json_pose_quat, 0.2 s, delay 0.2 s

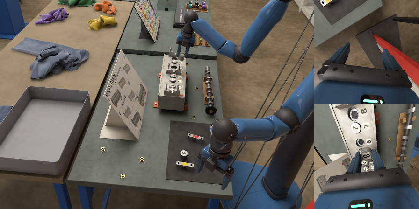R 419 -482 214, 10 -8 -99, -94 32 -12, 34. L 573 350 209, 2 0 -100, -55 83 -1, 94. Base. Camera 947 931 1057, -21 -75 -63, -97 24 4
{"right": {"position": [0.419, -0.482, 0.214], "rotation": [0.020, -0.580, 0.812, -0.062], "gripper": 0.034}, "left": {"position": [0.573, 0.350, 0.209], "rotation": [0.009, -0.288, 0.958, -0.003], "gripper": 0.094}, "base": [0.000, 0.000, 0.000]}

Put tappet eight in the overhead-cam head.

{"right": {"position": [0.419, -0.583, 0.175], "rotation": [-0.001, -0.581, 0.814, 0.001], "gripper": 0.024}, "left": {"position": [0.573, 0.349, 0.208], "rotation": [0.008, -0.288, 0.958, -0.002]}}
